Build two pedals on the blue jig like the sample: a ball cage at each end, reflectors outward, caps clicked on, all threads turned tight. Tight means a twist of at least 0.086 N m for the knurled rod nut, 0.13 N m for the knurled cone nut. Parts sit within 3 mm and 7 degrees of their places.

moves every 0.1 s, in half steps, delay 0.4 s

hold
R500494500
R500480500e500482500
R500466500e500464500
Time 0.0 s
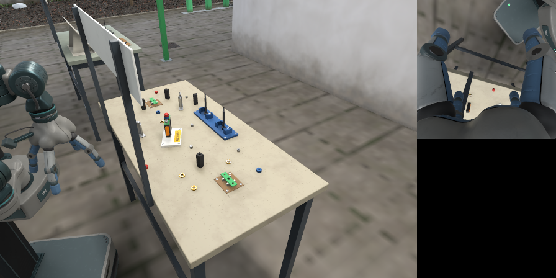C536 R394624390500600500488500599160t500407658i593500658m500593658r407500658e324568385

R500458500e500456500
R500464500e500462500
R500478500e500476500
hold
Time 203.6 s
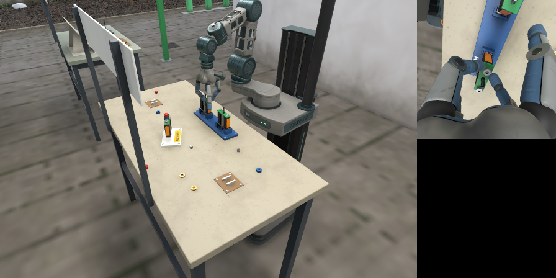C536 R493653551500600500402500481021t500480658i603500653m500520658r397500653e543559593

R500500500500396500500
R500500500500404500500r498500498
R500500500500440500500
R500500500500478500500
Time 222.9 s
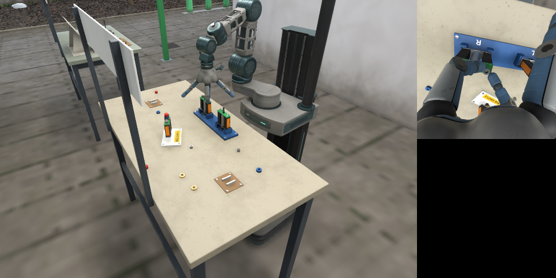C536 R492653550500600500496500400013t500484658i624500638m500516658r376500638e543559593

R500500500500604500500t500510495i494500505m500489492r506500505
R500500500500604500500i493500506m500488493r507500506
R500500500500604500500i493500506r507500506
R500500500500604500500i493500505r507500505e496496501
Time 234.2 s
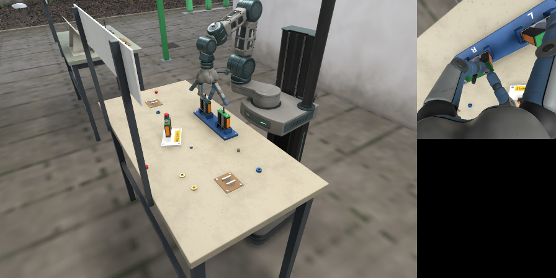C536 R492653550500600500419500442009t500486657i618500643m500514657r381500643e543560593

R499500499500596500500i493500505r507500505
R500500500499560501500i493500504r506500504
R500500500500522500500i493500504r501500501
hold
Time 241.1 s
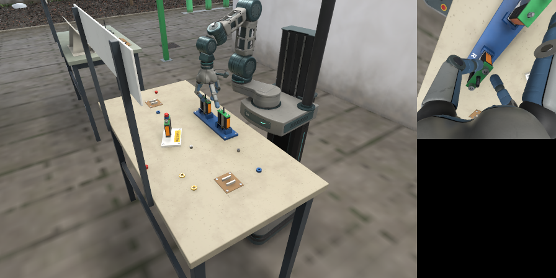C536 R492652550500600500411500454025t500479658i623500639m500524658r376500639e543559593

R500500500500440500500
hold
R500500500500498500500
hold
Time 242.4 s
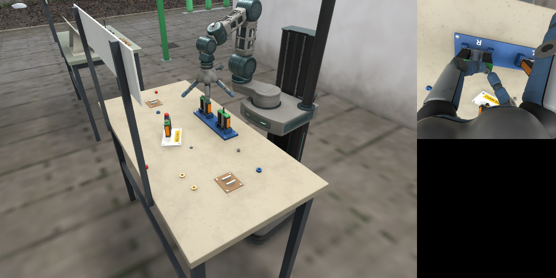C536 R492653550500600500495500400012t500485658i624500638m500516658r376500639e543559593

R500502500500610500500t500515491i493500505m500479486r507500506
R500504500500612500500t500513492i493500505m500479486r507500505
R500504500500612500500t500514491i493500505m500478485r507500505e494496500
R500504500500604500500i493500505m500477484r507500505
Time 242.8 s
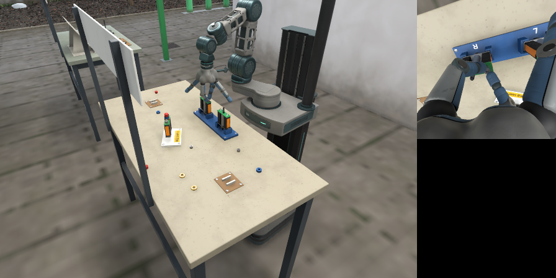C536 R492652550500600500445500417000t500490656i621500640m500508654r378500640e543559594

R500504500499564499500t500515490i493500505m500477483r507500505
R500504500499524499500i493500504r507500505
Ri493500504r505500503
Ri492500504r501500501
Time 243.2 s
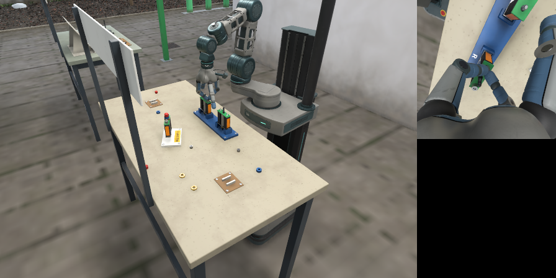C536 R492652550500600500401500484000t500492654i613500646m500508654r387500647e543559594

R500504500500502500500i492500504r499500499
R500504500500516500500r500500499
R500504500500528500500r498500499
R500504500500520500500
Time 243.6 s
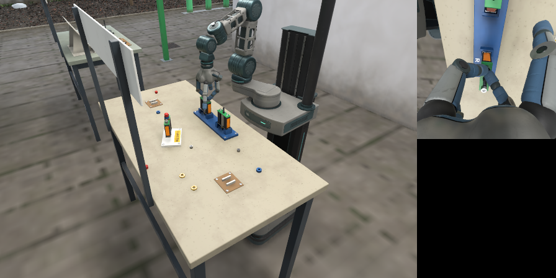C536 R492652550500600500401500513000t500492654i605500652m500507654r394500652e543559594

R500506500500508500500r503500501
Rr501500500
hold
R500500500r504500502
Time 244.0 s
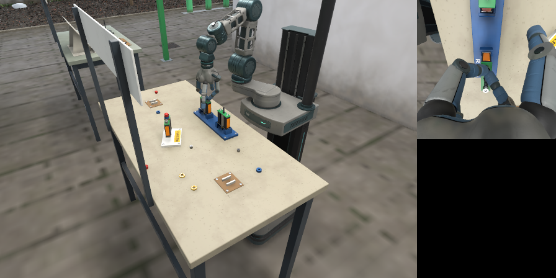C536 R492652550500600500403500524000t500492654i598500655m500507654r394500652e543559594

Rr506500503
hold
Rr505500502
Rr504500502
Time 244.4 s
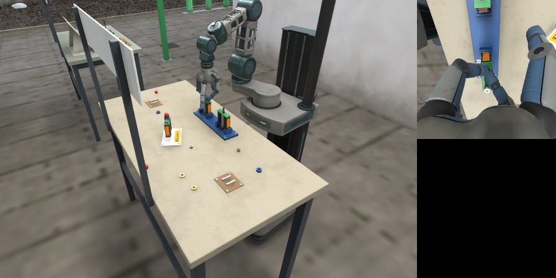C536 R492652550500600500404500527000t500492654i598500656m500507654r394500652e543559594

R500502500t500510494i505500498m500483488r498500499
R500504500500500500500t500499499i514500492m500497497r486500492
Rt500489503i520500488m500511503r476500484
Rt500487504i516500490m500514504
R500504500t500486505i514500490r486500489
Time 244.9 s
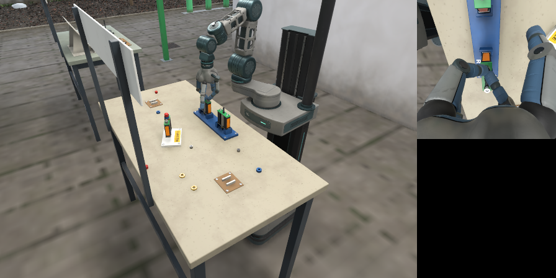C536 R492652550500600500404500527000t500492654i598500655m500507654r402500655e543559594

Ri509500492
Rt500498500m500503501r497500497
Rt500501499
hold
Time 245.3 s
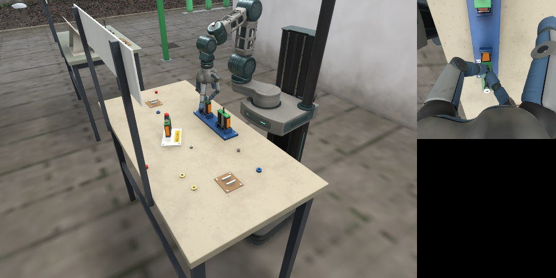C536 R492652550500600500404500527010t500485656i615500646m500514655r383500644e543559594

R500488500t500501500
R500474500
R497472503500486500500
R494480508500466500500
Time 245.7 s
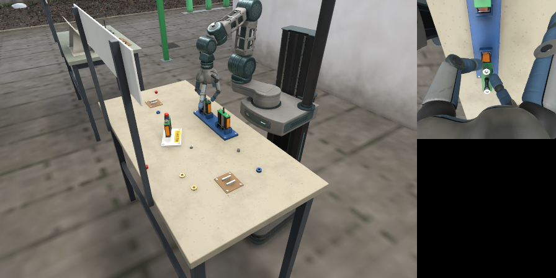C536 R492652550500600500404500527024t500478658i623500639m500521657r377500638e543559593

R490488515500444500500
R490494521501424499500
R488498522501410499500
R487502521500404500500
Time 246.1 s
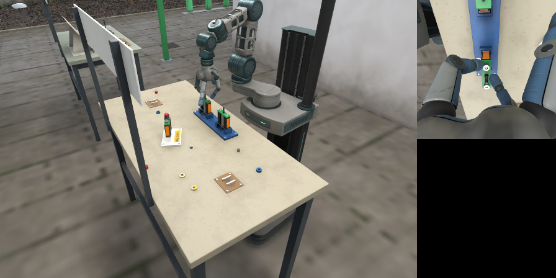C536 R492648550500600500403500523023t500479658i624500638m500521657r376500638e544559595

R487506521500404500500
R488508520501404501500
R490510518501406501500
R490512518500410500500
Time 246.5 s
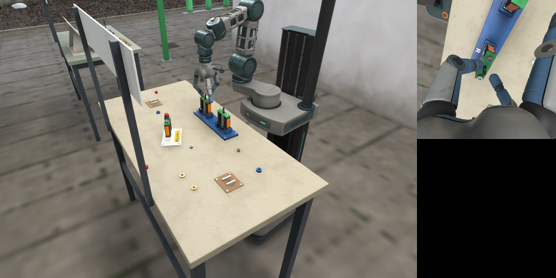C536 R490647554500600500404500471023t500479658i624500638m500521657r376500638e545559595

R490512515500422500500
R491512514500438500500
R494516511501458501500
R496516507501478501500
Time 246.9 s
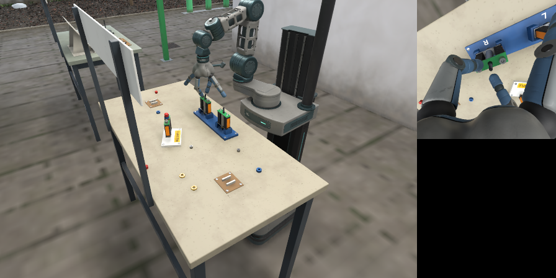C536 R487649559500600500454500411023t500479658i624500638m500521657r376500638e545559594

R500510503500490500500
hold
R500500500
hold
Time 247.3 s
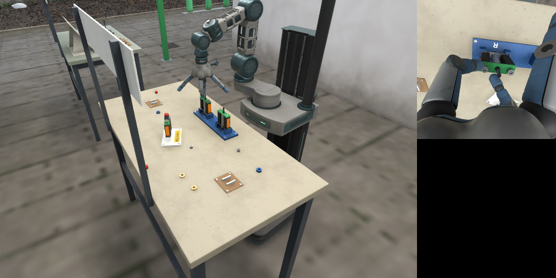C536 R486651562500600500492500400023t500479658i624500638m500521657r376500638e544559594

Rt500504500m500496500
R497500500t500505500m500495500
R497500500500502500500t500505500m500495500
Rt500505500m500495500
R500500500500504500500t500505500m500495500
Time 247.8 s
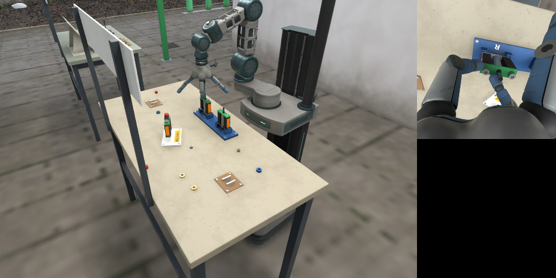C536 R485653562500600500496500400023t500479658i624500638m500521657r376500638e544559594

R500500500500538500500t500501500m500495500
R500500500500582500500t500506496i499500500m500490495r501500501
R499500499500604500500t500514491i496500503m500479486r503500503
R500500500500610500500t500522486i493500506m500469477r505500505
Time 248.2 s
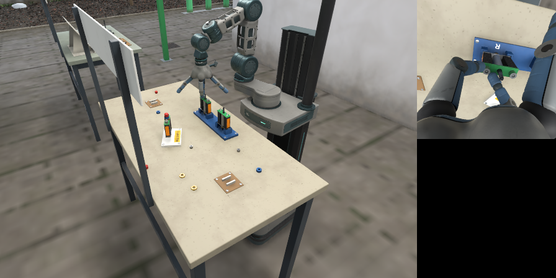C536 R485653562500600500495500400013t500484658i624500638m500516658r376500638e543559594

R501500499500610500500i493500505r507500505e499500504
R501504499500610500500t500514492i493500505m500479486r507500505
R500504500500610500500t500514491i493500505m500478484r507500505
R499504499500608500500t500515491i493500505m500477484r507500505
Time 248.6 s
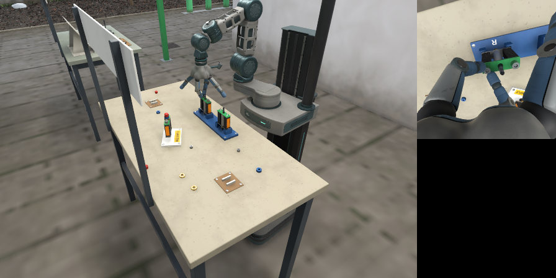C536 R485652562500600500448500415008t500486657i622500639m500513657r377500639e544559593

R500504500500574500500i493500505r507500505
R501504499500530500500i493500505r507500505
Ri493500504r507500504
Ri493500504m500477483r507500504
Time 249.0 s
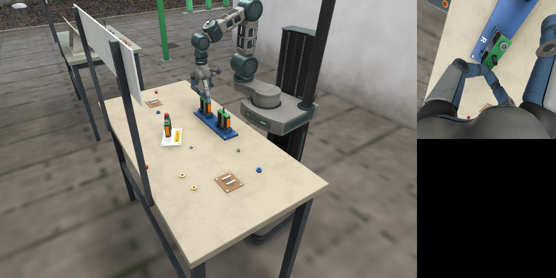C536 R485652562500600500402500480000t500491654i614500645m500507654r385500645e544559594

R500500500500500500500i492500504r508500504
hold
Ri495500503r505500503
hold
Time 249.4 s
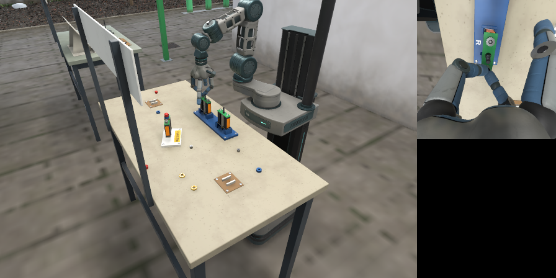C536 R485652562500600501401500513000t500491654i605500652m500508654r394500651e544559593

Rr503500502
Rt500512492i502500499m500481486r499500499
R499504499t500502498i514500492m500494495r487500493
Rt500491502i520500487m500508502r481500489
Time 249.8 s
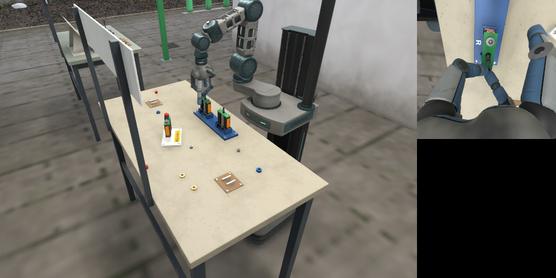C536 R485652562500600501401500513000t500492654i598500656m500508654r401500655e544559593

R500504500499500499500t500488504i516500490m500513504r481500488
Rt500486505i514500490m500514505r484500488
R500504500500500500500t500487504i510500492r492500493
Rt500496501m500504501r494500495
Rt500501500
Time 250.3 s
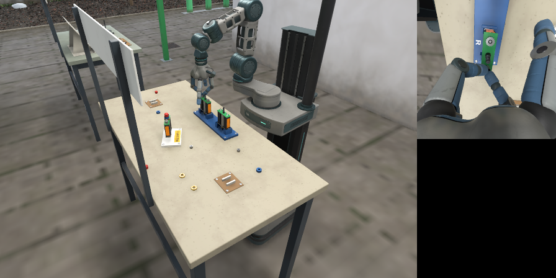C536 R485652562500600501401500513000t500490654i611500648m500509653r389500648e544559593

Rt500501499i502500498m500502500
R500490500t500498499m500504500
R500474500m500504500
R501460499
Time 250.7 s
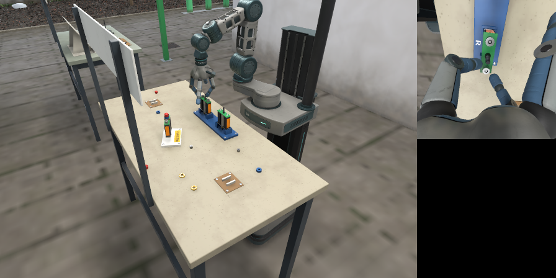C536 R485652562500600500401500513026t500476658i623500639m500521658r377500639e544559593

R500450497
R498448480500492500500
R492452455500482500500
R488460430500468500500
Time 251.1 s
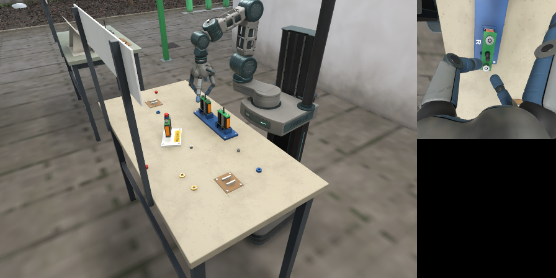C536 R485649562500600500401500513030t500475657i624500638m500524658r376500638e545559594

R487468415500454500500
R486474408500444500500
R486482408501440499500
R486490411500438500500
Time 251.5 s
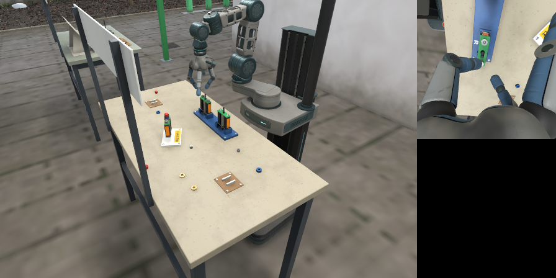C536 R484638556499600500400499504031t500475657i624500638m500525658r376500638e545559594

R487496412500434500500
R487500415499432499500
R487506415499432499500
R486512416499434501500
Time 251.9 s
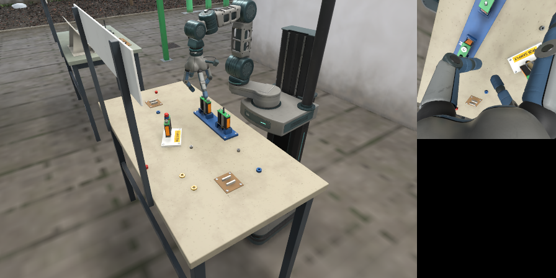C536 R481633534500600501410500457031t500475657i624500638m500525658r376500638e533559582

R487518418499434501500
R489528419499434501500
R489536422499434501500
R489548425499436501500
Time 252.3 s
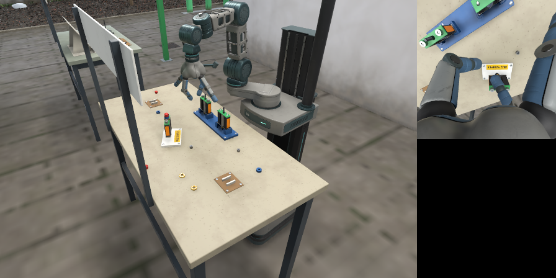C536 R478633518501600501438501422031t500475657i624500638m500525658r376500638e526559573

R490560432500438500500
R491572442500444500500
R492580455499452501500e474528453
R496578470499464501500e479528467
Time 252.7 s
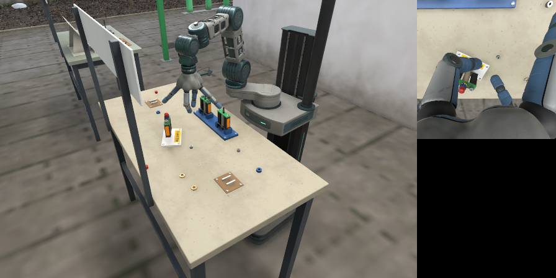C536 R475640500500600500482500402031t500475657i624500638m500525658r376500638e518561559

R497570486499478501500
R499556493
R500540497
R501520501
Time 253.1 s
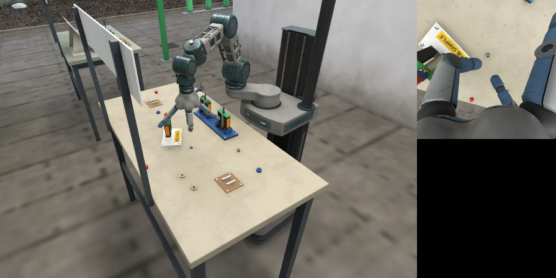C536 R473656489500600501522501403031t500475657i624500638m500525658r376500638e511566546

R500506503
hold
R500500500
hold
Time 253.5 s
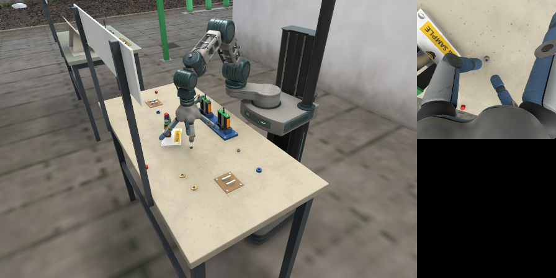C536 R473667487500600500528501404031t500475657i624500638m500525658r376500638e509570541

R500508500500498500500
R500522500
R500538500
R503550500
R501548499
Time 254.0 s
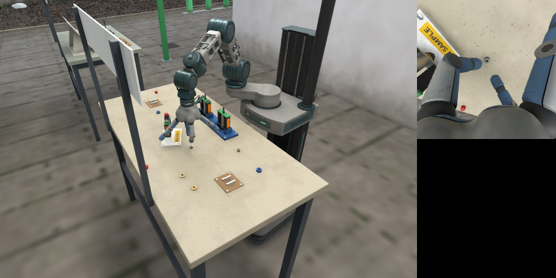C536 R473667487500600500528500404031t500475657i624500638m500525658r376500638e508571541

R500536500
R500520500
hold
hold
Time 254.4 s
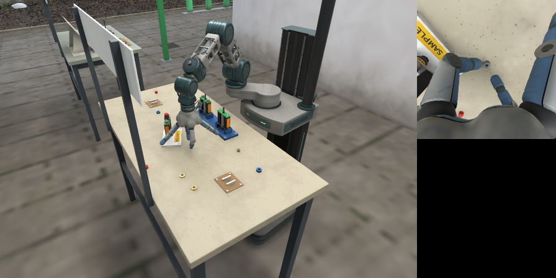C536 R473675487500600500529500404031t500475657i624500638m500525658r376500638e507573539

R500502503
hold
Rm500501501
hold
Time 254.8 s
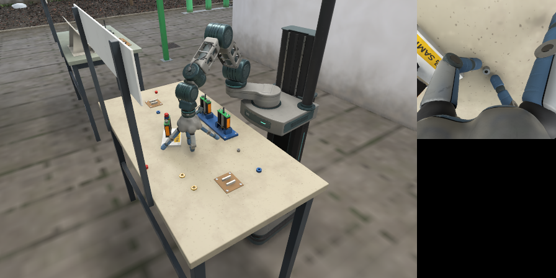C536 R473680487500600500529500404030t500475657i624500638m500525657r376500638e506574537

Rm500501501
hold
Rt500504500m500496500
Rm500495500
Rt500504500
Rt500504500m500495500
Rt500504500m500495500
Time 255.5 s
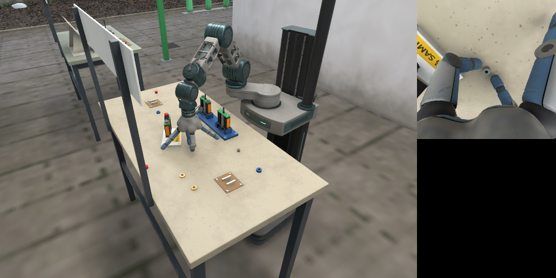C536 R473679487500600500529500404030t500476657i624500638m500525658r376500638e506574538

Rt500504500m500495500
Rt500504500m500495500
Rt500504500m500495500
Rt500504500m500495500
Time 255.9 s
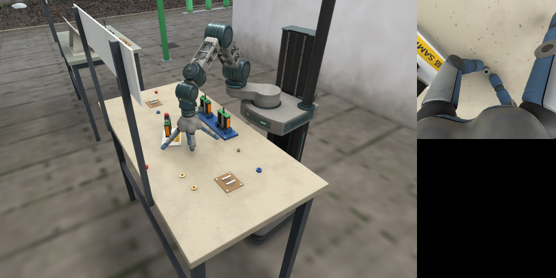C536 R473679487500600500529500404021t500480657i624500638m500520657r376500638e506574538

Rt500500499m500499500
Rt500503498i499500501m500495497r501500501
Ri495500504m500494496r505500504
Rt500504499i493500506m500493497r507500506
